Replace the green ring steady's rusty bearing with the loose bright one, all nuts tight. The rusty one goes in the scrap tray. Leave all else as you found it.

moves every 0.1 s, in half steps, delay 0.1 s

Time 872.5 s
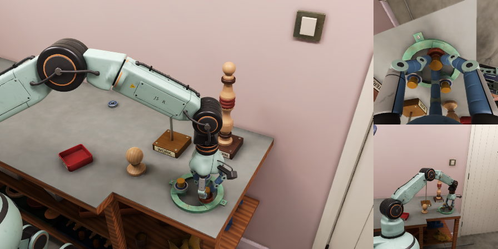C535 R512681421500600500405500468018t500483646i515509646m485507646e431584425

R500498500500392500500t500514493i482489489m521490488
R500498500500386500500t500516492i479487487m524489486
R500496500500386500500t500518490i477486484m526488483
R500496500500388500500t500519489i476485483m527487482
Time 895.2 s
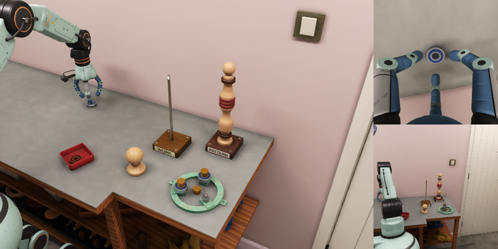C535 R396684563500600500478500598054t500465647i531518646m470517647e374578490

R503532500
R503530500
R500524500
R499518498
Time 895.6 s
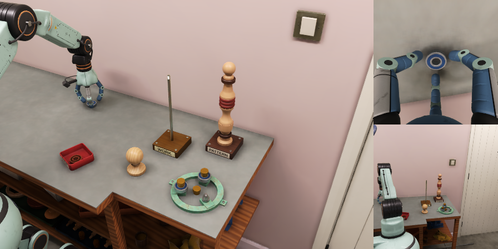C535 R396690563500600500478500598054t500465647i531518646m470517647e374581492

R500510500
hold
hold
Rt500506500i496498500m504498500
hold
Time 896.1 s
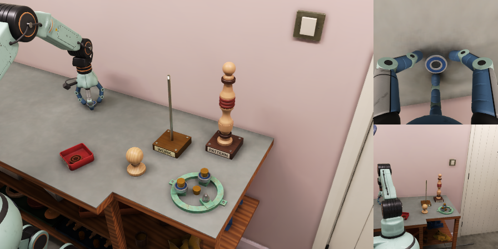C535 R396692563500600500478500598052t500467647i530517646m470517647e374582493

Rt500506500i496498500m505497500
Rt500506500i496498500m504497500
Rt500506500i496498500m504497500
Rt500506500i496498500m505497500
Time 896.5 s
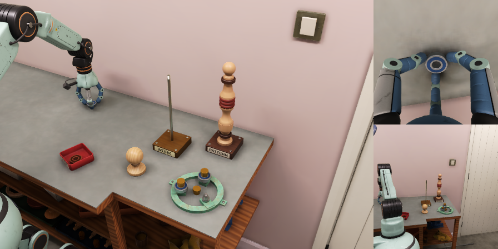C535 R396692563500600500478500598040t500474647i526515646m475514647e374582493

Rt500501500i501500500m502499500
Rt500513494i485491493m515491493
Rt500524487i470482482m529483482
Rt500532480i461477472m538478471
R500496500t500531482i462478473m537479472
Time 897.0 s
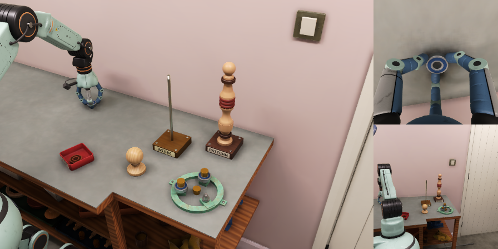C535 R396692563500600500478500598035t500477646i524514646m477513646e374582493

R500484500t500530483
R502470499t500529483
R505454493504500499500
R512442480509502498500
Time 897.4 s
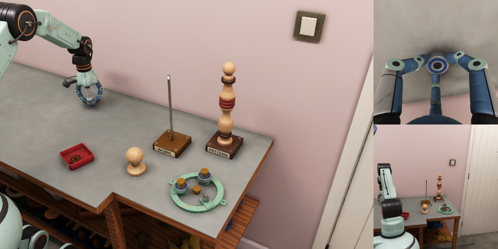C535 R396689563500600500478500598034t500478645i523514646m478513646e374580492

R524434461516502494500
R536436446522504492500
R545440433528506489500
R550448426529508488500
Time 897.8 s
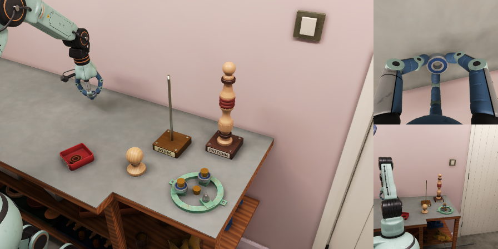C535 R401676555505599512480490597034t500478645i523514646m478513646e374565480

R553456423524508488500
R554462422517510489500
R557468422509512492500
R559472424500514497500
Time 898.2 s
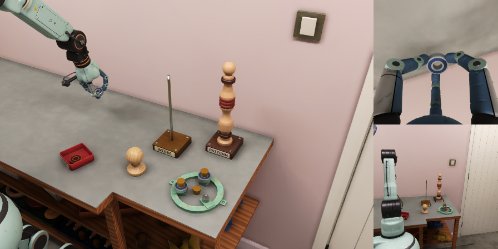C535 R413666539515594529484473595034t500478645i523514646m478513646e373549462

R563474423496516498500
R563476423496518498500
R562478421497518500500
R562480421497518500500
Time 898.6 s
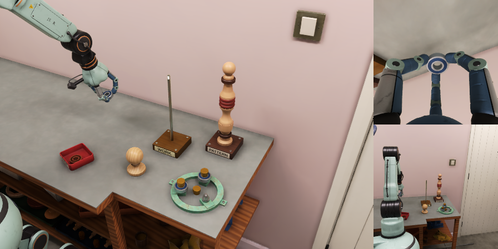C535 R427660522520594527495473596034t500478645i523514646m478513646e373544453

R566484420497520500500
R564486421499522498500
R564488421499524498500
R563490423497524500500
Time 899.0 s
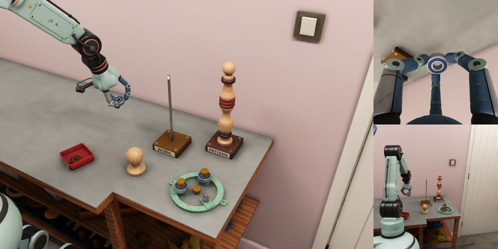C535 R442656502524594523511474596034t500478645i523514646m478513646e374541445

R566492423498524501500
R566494423500526500500
R566496423502526499500
R566498423502526499500
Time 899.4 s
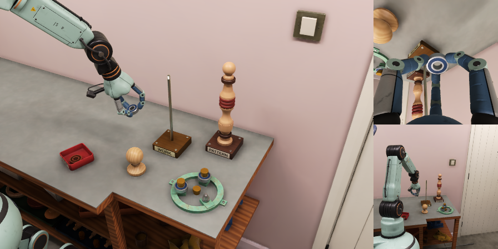C535 R457654485527594518529474592034t500478645i523514646m478513646e378542442

R566502423500528500500i462479472m537479473
R566502423500528500500
R567504422502528499500
R569506423500528497500
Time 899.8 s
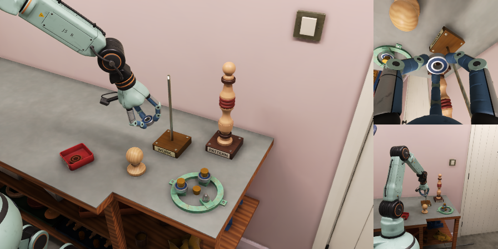C535 R469654470530594514545473585034t500478645i523514646m478513646e383543441

R569512423500526497500
R567514424502524499500
R566514426502524499500
R567518424500522503500
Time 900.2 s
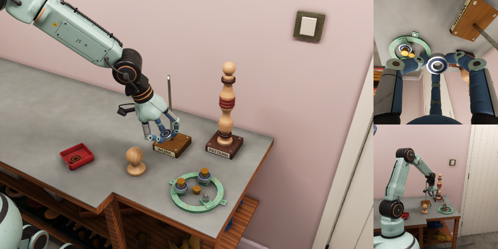C535 R484657453533594510560471574034t500478645i523514646m478513646e393547438

R567524424498520510500
R567528427496518520500
R562532434495514525500
R559538439495512528500
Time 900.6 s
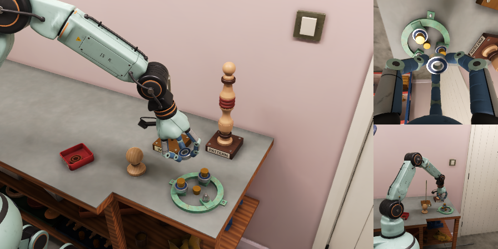C535 R498662436526597504573478564034t500478645i523514646m478513646e407556433

R551542449496508527500
R543544458497506524500
R531544468499504517500
R522542479499502508500
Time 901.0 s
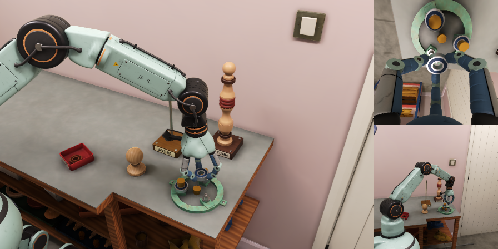C535 R509672424503600500581497559034t500478645i523514646m478513646e428577426

R511536488500502506500
R506528495
R502516499
hold
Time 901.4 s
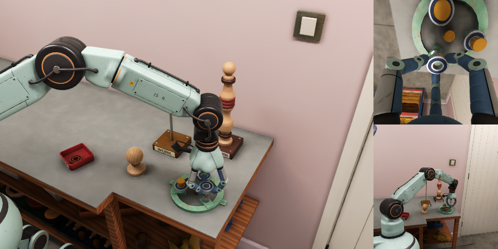C535 R511679421499600500581501558034t500478645i523514646m478513646e431583425

hold
hold
R500500500
R500504500
R499508498
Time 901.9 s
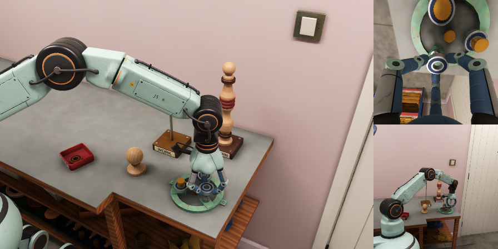C535 R511679421500600500581500558034t500478645i523514646m478513646e431583425

R497510497t500528484i461479472m538480473
R497510497
R499510498
R500510500
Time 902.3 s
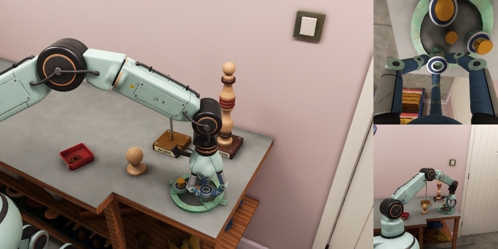C535 R511682421500600500581500558034t500478645i523514646m478513646e431584425

R500510500
R500510500
R500508500
R500508500
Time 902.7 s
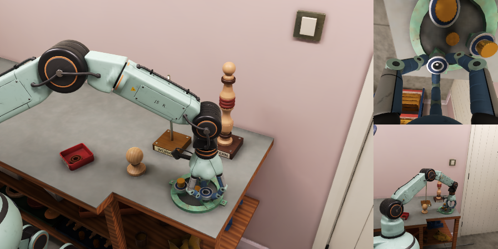C535 R511684421500600500581500558034t500478645i523514646m478513646e432585425

R500510500
R500512500
R500512500
R500512500
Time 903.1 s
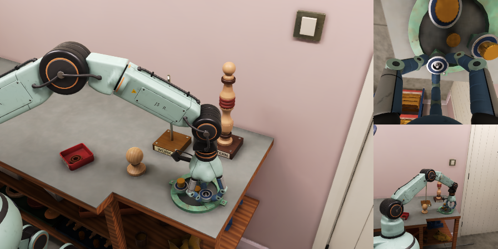C535 R511686421500600500581500558034t500478645i523514646m478513646e432586425

R500512500
R500512500
R500514500
hold
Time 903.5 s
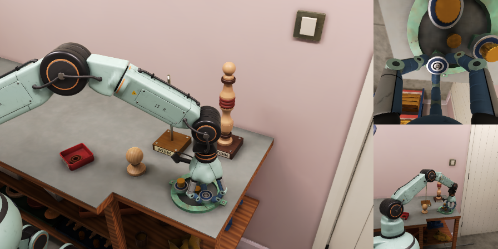C535 R511687421500600500581500558034t500478645i523514645m478513646e433587425

hold
R500508500t500515494i478489490m522489490
R500504500t500500501i499500500m501500500
Rt500498500i501501500m499501500
R500504500t500496499i503502500m497502500
R500492500500496500500t500491499i505503500m495503500
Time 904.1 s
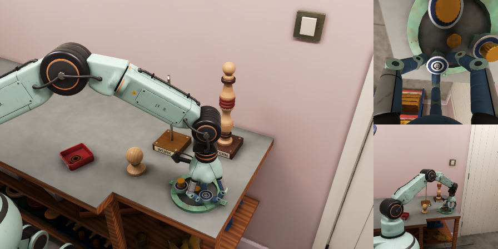C535 R511687421500600500581500558039t500475646i526516646m476515646e433586425

R500478500500492500500t500490500i506503500m494503500
R498470501500482500500t500494501i503501501m496502501
R498472504500472500500i500500501
R497478508500466500500
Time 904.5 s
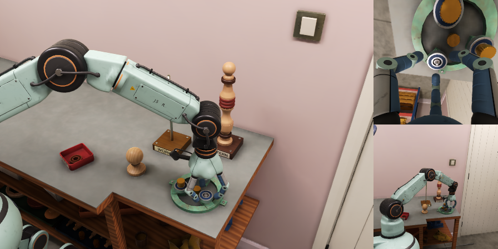C535 R511682421500600500573500568053t500466646i530518647m470518647e431583425

R495482512500464500500i499499500
R492488515500466500500
R490494519500466500500
R490498522500464500500
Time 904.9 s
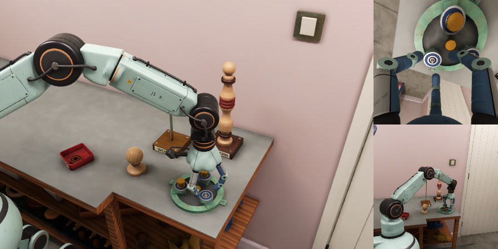C535 R509679424500600500552500585052t500466646i529517647m470518647e429581427

R488500523500466500500
R485506529498476501500
R485510531500486500500
R490518522
